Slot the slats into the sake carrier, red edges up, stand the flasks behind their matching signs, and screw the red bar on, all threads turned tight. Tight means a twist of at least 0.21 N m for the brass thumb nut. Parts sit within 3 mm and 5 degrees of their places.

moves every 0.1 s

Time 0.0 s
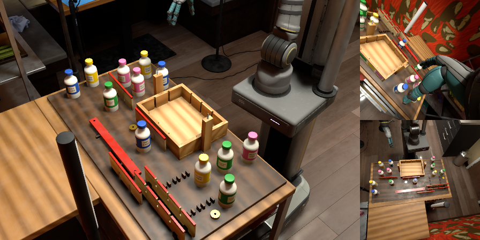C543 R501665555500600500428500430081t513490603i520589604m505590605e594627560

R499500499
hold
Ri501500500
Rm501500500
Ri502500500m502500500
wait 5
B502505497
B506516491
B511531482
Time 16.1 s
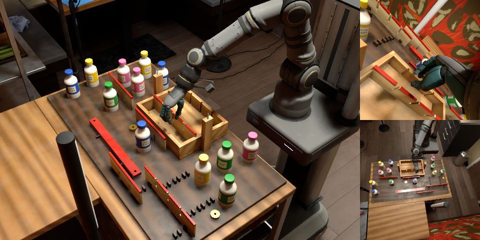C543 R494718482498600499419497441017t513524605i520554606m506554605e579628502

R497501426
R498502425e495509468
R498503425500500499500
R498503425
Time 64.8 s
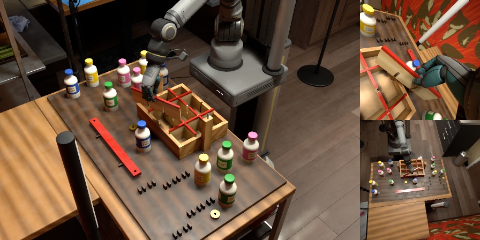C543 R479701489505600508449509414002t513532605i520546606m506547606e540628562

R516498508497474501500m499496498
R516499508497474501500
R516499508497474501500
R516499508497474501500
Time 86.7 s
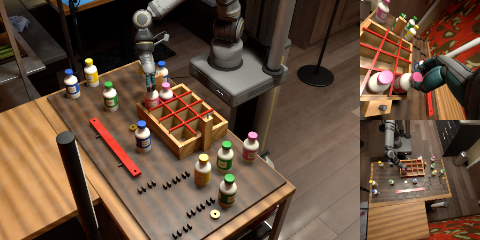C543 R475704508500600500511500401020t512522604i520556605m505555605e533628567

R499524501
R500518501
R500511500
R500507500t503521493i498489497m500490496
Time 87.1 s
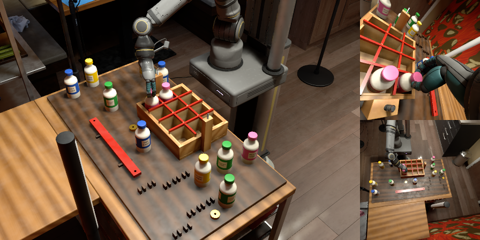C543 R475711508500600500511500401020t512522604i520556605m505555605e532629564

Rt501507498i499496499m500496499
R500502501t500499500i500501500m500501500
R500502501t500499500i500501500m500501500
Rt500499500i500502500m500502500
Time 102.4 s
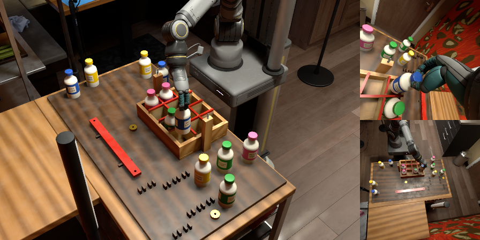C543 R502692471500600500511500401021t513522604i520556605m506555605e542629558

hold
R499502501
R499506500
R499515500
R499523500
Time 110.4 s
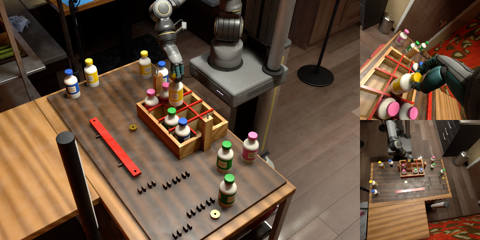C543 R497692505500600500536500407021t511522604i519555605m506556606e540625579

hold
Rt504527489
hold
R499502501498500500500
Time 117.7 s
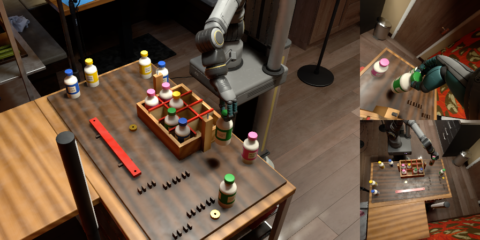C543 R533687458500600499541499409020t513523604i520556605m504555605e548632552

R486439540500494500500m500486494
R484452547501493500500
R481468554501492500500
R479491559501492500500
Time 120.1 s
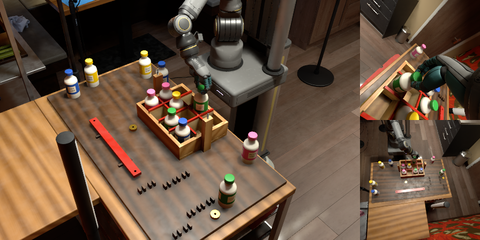C543 R518703502500600500560500420020t513522604i520556605m506555605e541624580

R499531501
R499523500
R499517501
R499511500
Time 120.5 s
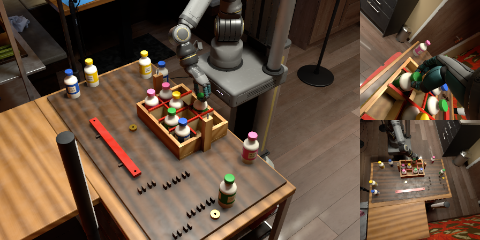C543 R518710502500600500559500420020t513522604i520556605m506555605e541625575

R500507500t501522493i499489497m499489496
R500504501t500508498i500496499m500496499
R500502501t500499500i500501500m500501500
R499502501t500499500i499502500
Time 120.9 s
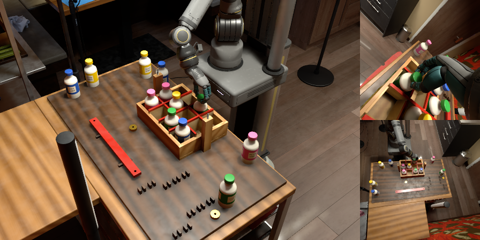C543 R518711502500600500560500420024t512520605i521557605m505556606e541625574

Rt500499500i499502500m500502500
Rt500499500i500502500m500502500
Rt500495500i500506500m500506500
Rt500493500i500507500m500507500
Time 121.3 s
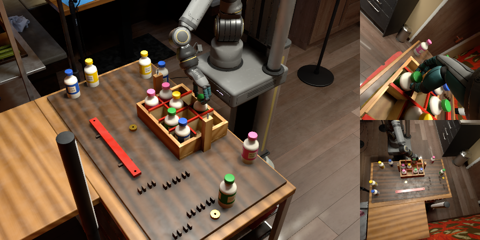C543 R518712502500600500560500420031t512517605i520562605m505560606e541625574

Rt500496500i500504500
Rm500502500
Ri500499500
R500498500
R499490500
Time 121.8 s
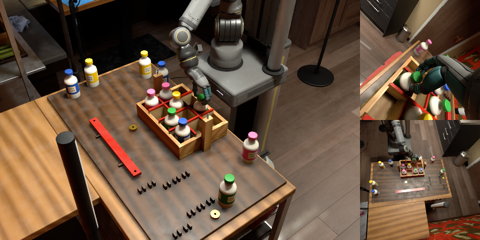C543 R518712502500600500559500420037t512514605i520564605m505564606e541625574

R498481502
R493478510
R485480522
R475487537
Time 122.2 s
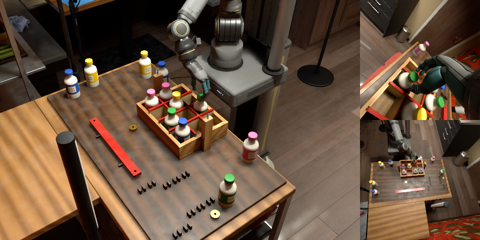C543 R516706505500600500559500420037t512514605i520564605m505564606e541625578

R466494550
R461499559
R459502563
R458503564
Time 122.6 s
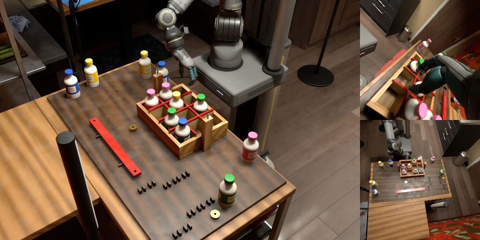C543 R506705519500600500559500420037t512514605i520564605m505564606e540624585

R458504564
R457504564
R457504564
R459504562
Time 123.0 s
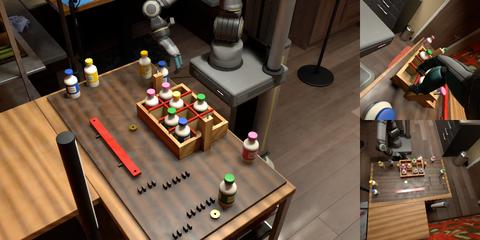C543 R493706538500600500559500420037t512514605i520564605m505564606e539625584

R462504557
R470506545
R479508532e483506470
R488507518500500500500
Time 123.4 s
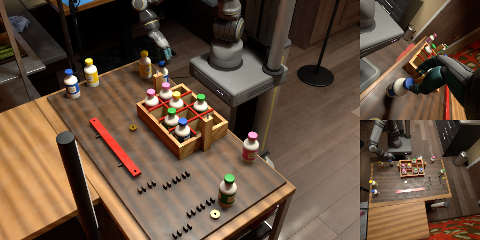C543 R483708554500600500560500420037t512514605i520564605m505564606e534626575

hold
hold
hold
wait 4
R499500499
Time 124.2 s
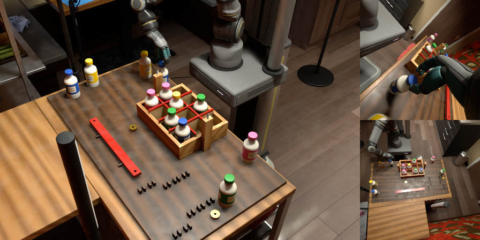C543 R482709556500600500559500420037t512514605i520564605m505564606e533626572

hold
hold
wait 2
R499505500
R499511500t500503500i500497500m500496499
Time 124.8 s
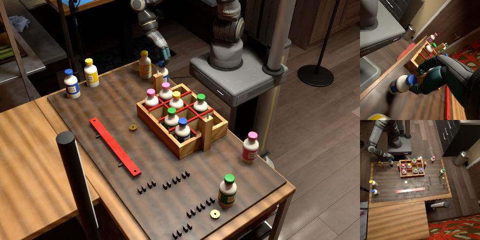C543 R482709555500600500560500420037t512514605i520564605m505564606e533627572

R499516500t500505500i500495500m500494499
R499516501t500505500i500495500m500494500
R499512501t500505500i500495500m500495500
Rt500505500i500495500m500495500
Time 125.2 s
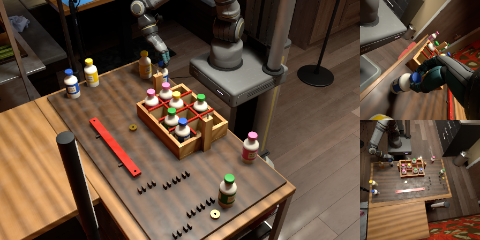C543 R482713555500600500559500420027t512519605i520559605m505558605e530628568

R500503500t500505500i500495500m500495500
Rt501505499i500497499m500498499
Rt502517495i499493498m500493497
Rt503527490i498488496m499488495
Rt504529488i498486495m499487494
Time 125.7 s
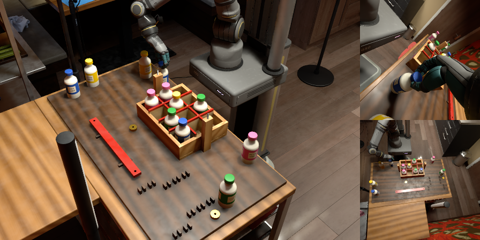C543 R482714555500600500559500420022t512522604i520556605m505555605e530628568

Rt503529488i498485495m499485494
hold
Rm500486494
R500499500i497485495
R500493500
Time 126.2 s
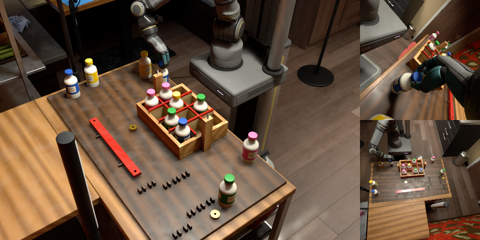C543 R482714555500600500559500420020t512523604i521556605m505555605e530628568

R500484500
R500471499
R502462495
R510458483
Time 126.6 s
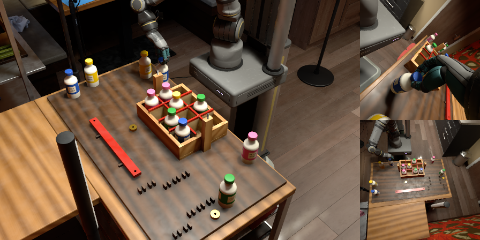C543 R482710555500600500560500420020t512523604i520556605m505555605e533626573

R520459470
R529461457
R534464450
R537466445
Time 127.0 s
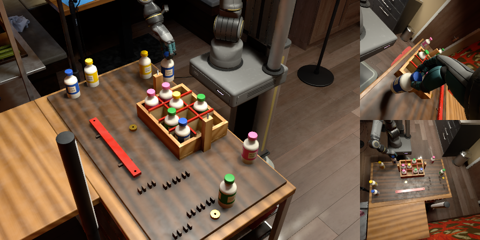C543 R489696545500600500560500420020t512523604i520556605m505555605e540625588

R539467443
R540468442
R540468442
R539469442
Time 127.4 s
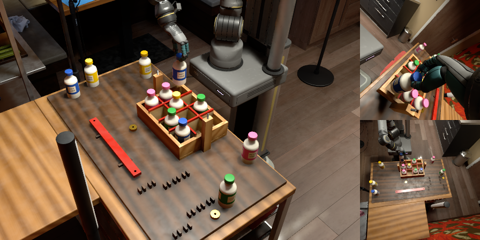C543 R501687527500600500560501420020t512523604i520556605m505555605e543625594

R539471442
R541476440
R542482439
R542492439
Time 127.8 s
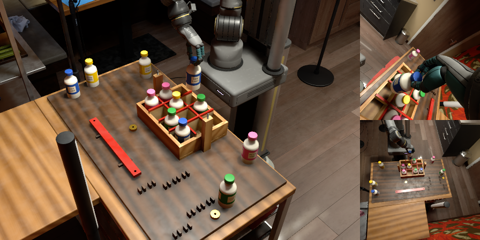C543 R513679510500600500559500420020t512523604i520556605m505555605e542624590

R540503441
R534519449
R527533459
R518539473
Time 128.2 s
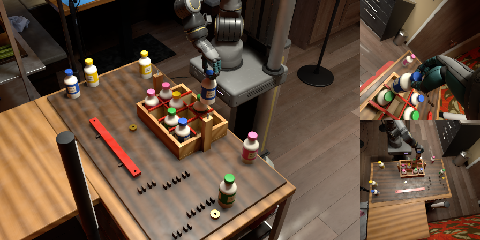C543 R523681494500600500560500420020t512523604i520556605m505555605e542624581

R509538486
R503527495
hold
hold
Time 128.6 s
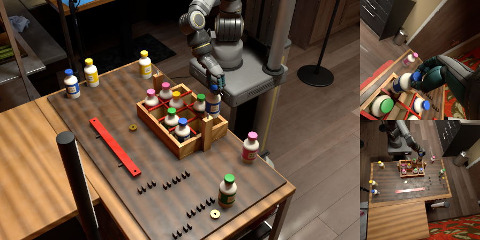C543 R527692489500600500559500420020t512523604i520556605m505555605e542625576

hold
hold
R499499500
hold
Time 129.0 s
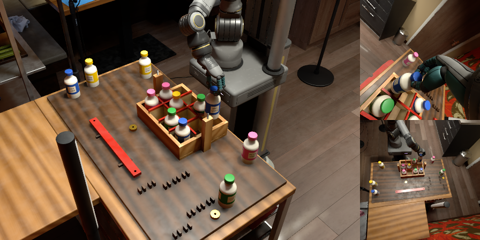C543 R527693489500600500559500420020t512523604i520556605m505555605e542625576

R500502500
R500506500
R500515500
R499523500
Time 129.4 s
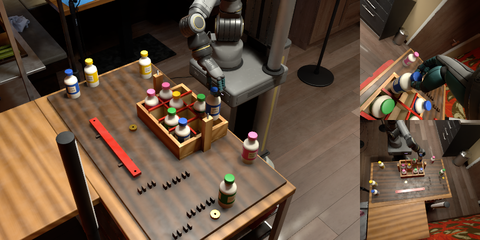C543 R527694489500600500559500420020t512523604i520556605m505555605e542625575

R499531501
R499535501
R499534501
R499530501
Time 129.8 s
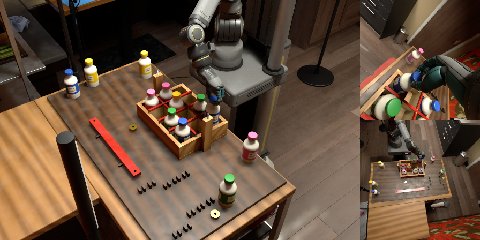C543 R527704489500600500560500420020t512523604i520556605m505555605e542625572

R499523501
R499517501
R499511500i497484494
R499507500t502522492i498488496m500490496
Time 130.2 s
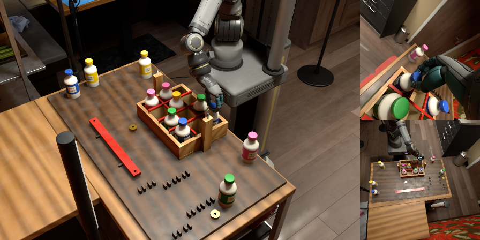C543 R527711489500600500559500420020t512523604i520556605m505555605e542626569

R499504500t501508498i500496499m500496499
R499502501t500499500i501500500m500501500
R500502501i500502500
Rt500499500i500502500m500502500
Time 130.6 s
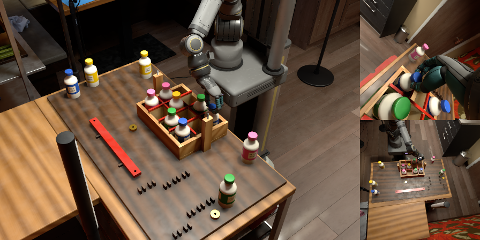C543 R527712489500600500559500420024t512520604i521557605m505556605e542626568

Rt500499500i500503500m500502500
Rt501495500i500506500m500506500
Rt501494500m500508500
Rm500505500
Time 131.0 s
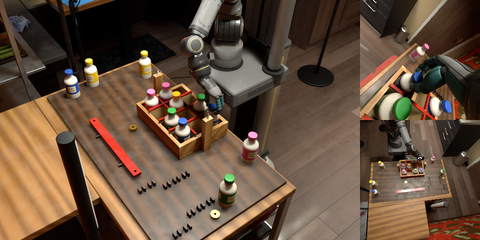C543 R527712489500600500559500420033t512516604i520562605m505562605e542626568

Rt500498500
hold
Rt500501500
hold
hold
hold
R499499501
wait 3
R499490500
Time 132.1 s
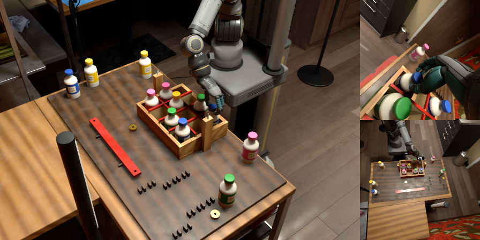C543 R527712489500600500559500420036t513515604i520564605m505564605e542626568

R500481499
R508477491
R518480482
R531488468
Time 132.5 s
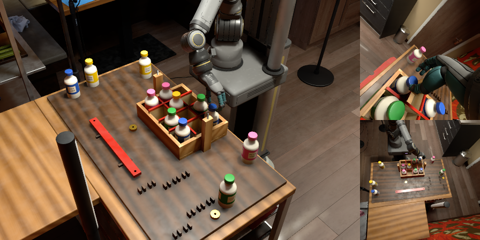C543 R529706487500600500559500420036t513515604i520564605m505564605e542626570

R542495457e511506476
R549501449
R553504446
R551506448500501500500
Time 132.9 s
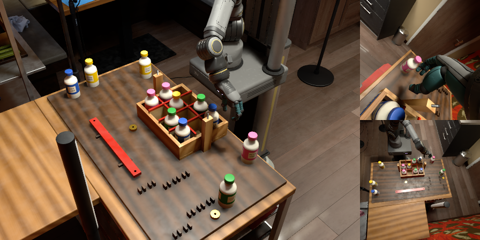C543 R542706474500600500560500420036t513515604i520564605m505564605e546628562

R548506452
R537508462
R526509474
R514507486
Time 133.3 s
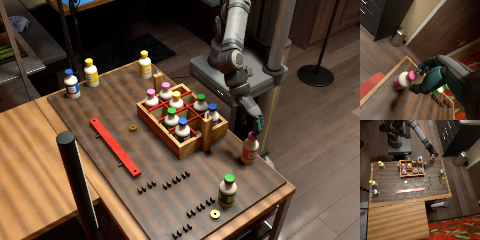C543 R555708461500600501559501419036t513515604i520564605m505564605e550632552

hold
hold
hold
hold
hold
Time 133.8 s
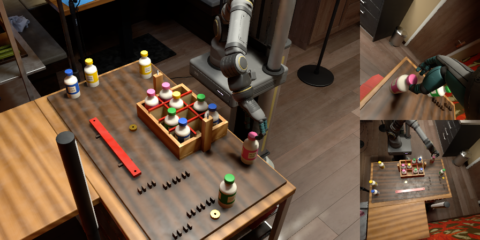C543 R557709459500600500559500419036t513515604i520564605m505564605e550633550

R499505500
R499510500t500503500i500497500m501497500
R499515500500499500500t500505500i500495500m501495500
R499515500t500505500i500495500
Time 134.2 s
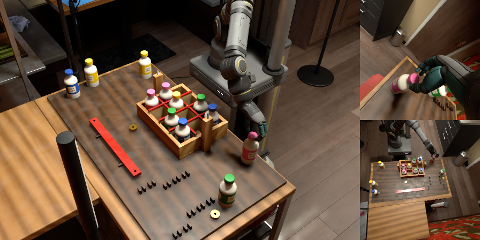C543 R557711459500600500559500419032t513517605i520561605m506562605e550634550

R499512501t500505500i500495500m500495500
Rt500504500i500495500m500495500
Rt500499500i500495500m500495500
Ri499500500m500497500
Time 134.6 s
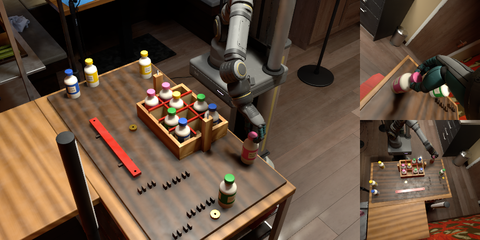C543 R557714459500600500560500420025t513519605i521556606m506556605e550634548

Rt501512497i499495498m499496498
Rt502524493i498491497m499492496
Rt503527490i498488496m499490495
Rt502525491
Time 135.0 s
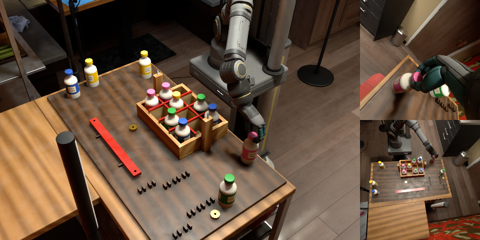C543 R557715459500600500560500420021t513522604i520556605m505555605e550634548

Rt502525491i498487496m500489496
Rt502525491
R499498500t502526490m500488495
R499491500t502527490i499486496
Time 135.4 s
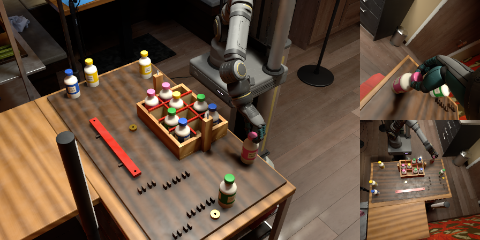C543 R557714459500600500559500420021t513522604i520556605m505555605e550634548

R499482501
R497469503t503528489i498485495m500487494
R493459508t503528489i497486495
R483452519
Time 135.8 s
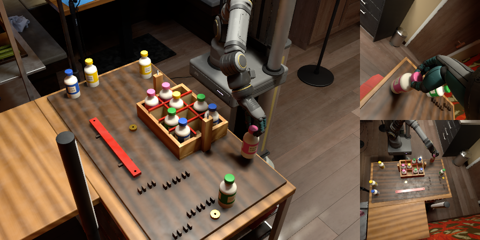C543 R557708460500600500560500420021t512522604i521555605m506556605e550633551

R473450531
R465449542
R461449548
R458450550
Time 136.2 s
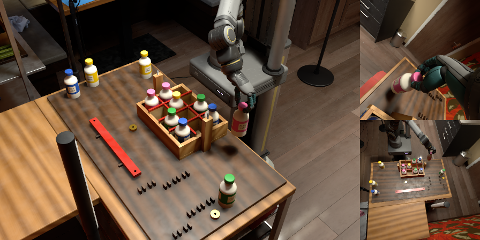C543 R547691472500600500559500420021t512522604i520555605m506555605e546627563

R457453552
R454462555
R451472558
R449483560
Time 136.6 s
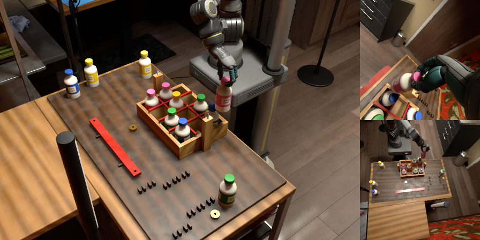C543 R533680488500600500559500420021t512522604i520555605m506555605e543624578

R448492562e492501541
R447498563
R448504563
R448512562
